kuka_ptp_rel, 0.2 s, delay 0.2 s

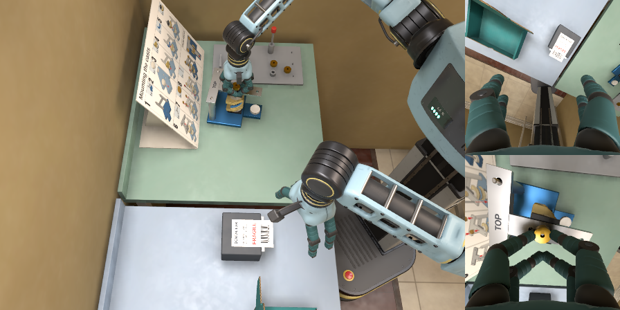R joints -45 104 17 96 -82 60 33, 411 -476 141, 0 1 -100, -93 37 0, 18, tips 18 -17 130, 19 17 130, -19 5 126, -19 -5 127. L joints 109 13 -94 70 -73 97 -33, 520 32 385, 0 0 -100, 0 -100 0, 112, tips 19 66 131, 19 -66 131, -19 -66 131, -19 66 131. Torso joints 851. Camera 774 197 1139, -22 -42 -88, -90 43 2

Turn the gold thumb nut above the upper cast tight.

R: PTP_REL {A1 -0.50, A2 1.26, A3 -0.32, A4 -0.77, A5 1.22, A6 -0.80, A7 9.45}
R: GRIP(3.3)
